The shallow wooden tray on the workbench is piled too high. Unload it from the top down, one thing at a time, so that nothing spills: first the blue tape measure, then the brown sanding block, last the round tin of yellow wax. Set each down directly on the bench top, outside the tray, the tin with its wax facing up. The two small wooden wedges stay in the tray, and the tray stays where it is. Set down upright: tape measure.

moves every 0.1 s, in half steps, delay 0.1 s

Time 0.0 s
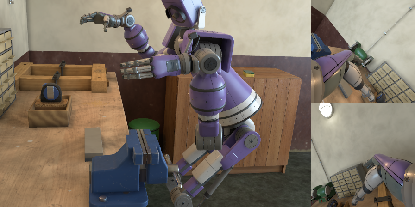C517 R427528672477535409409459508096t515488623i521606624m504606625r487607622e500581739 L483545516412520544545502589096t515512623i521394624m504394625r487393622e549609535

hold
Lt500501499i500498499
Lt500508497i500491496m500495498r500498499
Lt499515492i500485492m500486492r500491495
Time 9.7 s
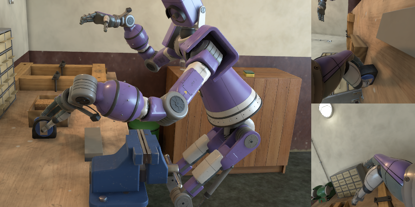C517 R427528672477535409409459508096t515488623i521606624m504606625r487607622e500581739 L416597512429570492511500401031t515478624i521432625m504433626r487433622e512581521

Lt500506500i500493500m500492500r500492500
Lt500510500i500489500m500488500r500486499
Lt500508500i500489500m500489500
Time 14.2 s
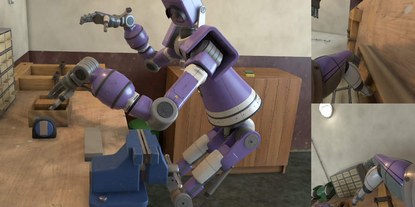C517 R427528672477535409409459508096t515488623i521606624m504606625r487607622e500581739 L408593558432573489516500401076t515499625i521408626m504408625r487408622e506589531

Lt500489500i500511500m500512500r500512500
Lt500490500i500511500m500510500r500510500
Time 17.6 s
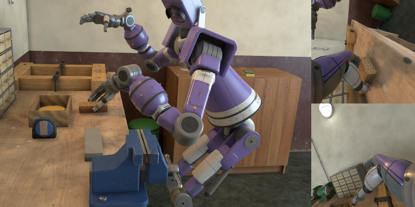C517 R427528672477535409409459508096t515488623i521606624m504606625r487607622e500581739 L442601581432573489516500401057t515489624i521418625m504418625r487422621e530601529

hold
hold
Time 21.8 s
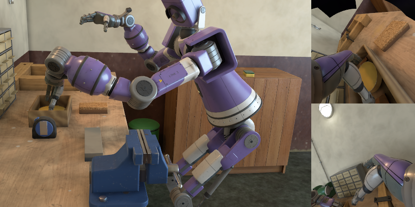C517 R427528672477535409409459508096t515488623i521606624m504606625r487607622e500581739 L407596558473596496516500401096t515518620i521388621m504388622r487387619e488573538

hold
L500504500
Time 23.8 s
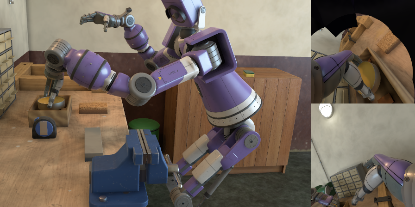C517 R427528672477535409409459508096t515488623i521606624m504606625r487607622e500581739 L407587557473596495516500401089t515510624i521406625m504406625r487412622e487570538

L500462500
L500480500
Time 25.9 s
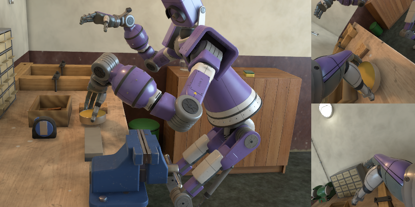C517 R427528672477535409409459508096t515488623i521606624m504606625r487607622e500581739 L446599548473596495517500401089t515510624i521406625m504406625r487412622e525584517

L500508500
L500502500
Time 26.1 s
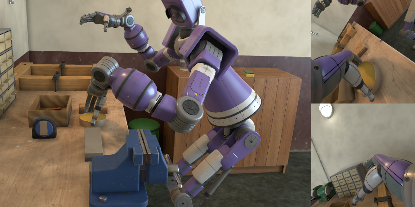C517 R427528672477535409409459508096t515488623i521606624m504606625r487607622e500581739 L446600548473596495516500401090t515511623i521406625m504406625r487412622e525584517

hold
hold
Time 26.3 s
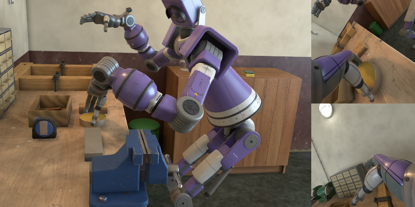C517 R427528672477535409409459508096t515488623i521606624m504606625r487607622e500581739 L446600548473596495517500401090t515511623i521406625m504406625r487412622e525584517

Lt500490503i500507501m500503500r500501500
Lt499500500i500501500m500501500r500501500
Lt500501500i500499500m500499500r500499500
Lt500501500i500498500m500498500r500498500
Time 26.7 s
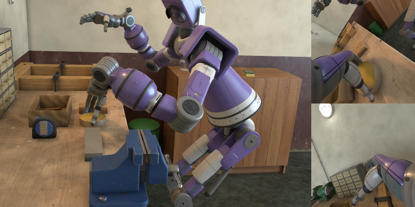C517 R427528672477535409409459508096t515488623i521606624m504606625r487607622e500581739 L446600548473596495517499401091t514512623i521406625m504406625r487412622e525584517

Lt500501500i500497500m500497500r500497500
Lt500502499i500497500m500497500r500496500
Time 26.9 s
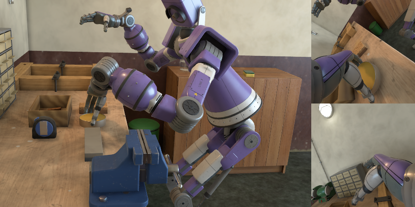C517 R427528672477535409409459508096t515488623i521606624m504606625r487607622e500581739 L446600548473596495516500401094t514514622i521404625m504405625r487411622e525584517

Lt500508496i500489498m500488499r500487500
Lt500512494i500484495m500483496r500481497
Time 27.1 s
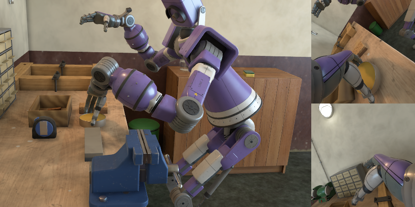C517 R427528672477535409409459508096t515488623i521606624m504606625r487607622e500581739 L446600548473596495516500401096t514517621i521400625m504401625r487406622e525584517

Lt500507495i500487495r500482496
Lt501501498r500487496
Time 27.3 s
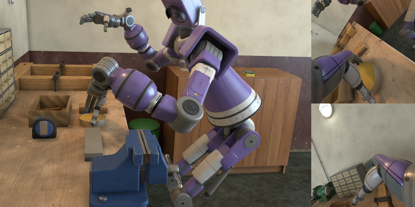C517 R427528672477535409409459508096t515488623i521606624m504606625r487607622e500581739 L446600548473596495516500401096t514523618i521391622m504391623r487395621e525584517

Lt503496501
Lt501496502
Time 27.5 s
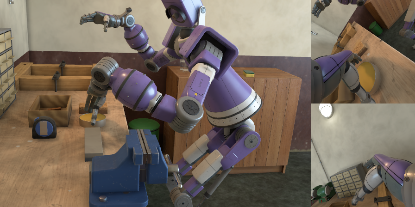C517 R427528672477535409409459508096t515488623i521606624m504606625r487607622e500581739 L446600548473596495516500401096t515523617i521388620m504387621r487388618e525584517

Lt499497501
Lt499499500
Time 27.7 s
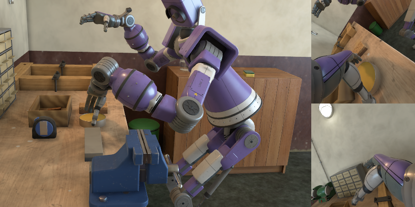C517 R427528672477535409409459508096t515488623i521606624m504606625r487607622e500581739 L446600548473596495516500401096t516520619i521387620m504386621r487386618e525584517

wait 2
L500490500
L500476500
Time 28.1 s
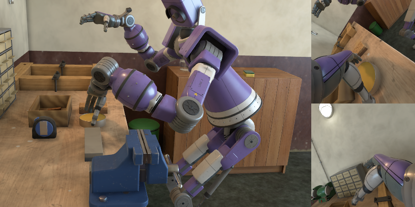C517 R427528672477535409409459508096t515488623i521606624m504606625r487607622e500581739 L446600548473596495516500401096t515519619i521387620m504386621r487386618e525584517

L500454500
L504434497
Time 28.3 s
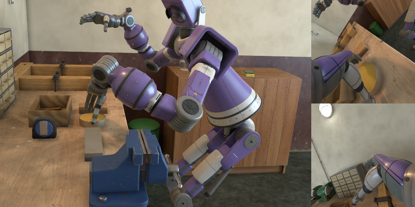C517 R427528672477535409409459508096t515488623i521606624m504606625r487607622e500581739 L446598548473596495517500401096t515519619i521387620m504386621r487386618e524583517

L509422491498500508500
L516418483498500517500
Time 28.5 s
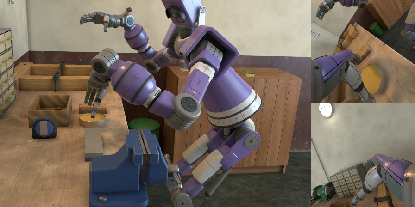C517 R427528672477535409409459508096t515488623i521606624m504606625r487607622e500581739 L447589547472596495516500401096t515519619i521387620m504386621r487386618e522579515

L523420474496500525500
L528424469495502531500
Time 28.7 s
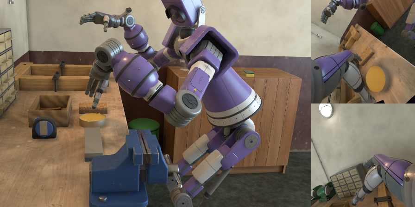C517 R427528672477535409409459508096t515488623i521606624m504606625r487607622e500581739 L448582546467594494517500401096t515519619i521387620m504386621r487386618e523578514

L529432470495500531500
L527438471496500529500
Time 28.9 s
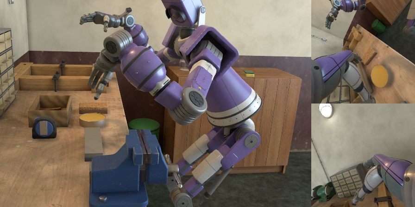C517 R427528672477535409409459508096t515488623i521606624m504606625r487607622e500581739 L450574542457590493516500401096t515519619i521387620m504386621r487386618e527575512

L520454479498500521500
L512474486498500512500
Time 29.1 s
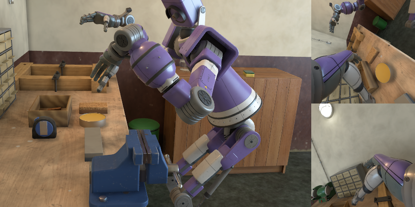C517 R427528672477535409409459508096t515488623i521606624m504606625r487607622e500581739 L454566539445583491516500401096t515519619i521387620m504386621r487386618e533573509

L504488493
L501496498
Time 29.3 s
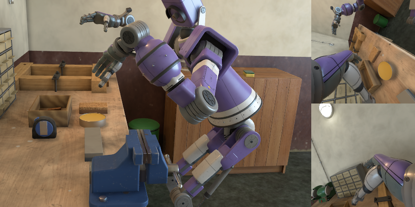C517 R427528672477535409409459508096t515488623i521606624m504606625r487607622e500581739 L454564538442581490516500401096t515519619i521387620m504386621r487386618e534573509

hold
hold
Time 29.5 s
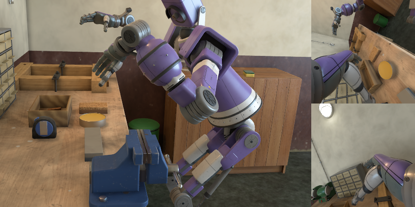C517 R427528672477535409409459508096t515488623i521606624m504606625r487607622e500581739 L454563537442581490516500401096t515519619i521387620m504386621r487386618e534573509

hold
hold
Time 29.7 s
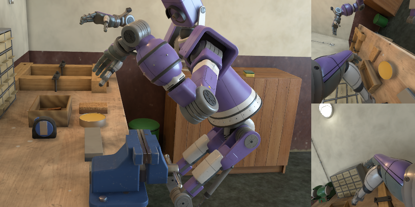C517 R427528672477535409409459508096t515488623i521606624m504606625r487607622e500581739 L455563538442581490516500401096t515519619i521387620m504386621r487386618e534573509

hold
hold
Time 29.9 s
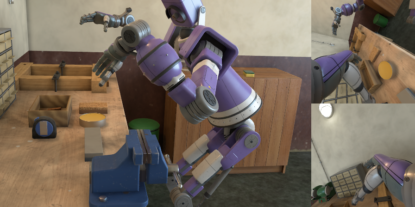C517 R427528672477535409409459508096t515488623i521606624m504606625r487607622e500581739 L455563538442581490516500401096t515519619i521387620m504386621r487386618e534573509

hold
hold
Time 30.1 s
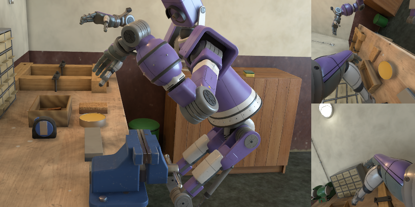C517 R427528672477535409409459508096t515488623i521606624m504606625r487607622e500581739 L455563538442581490516500401096t515519619i521387620m504386621r487386618e534573509

done
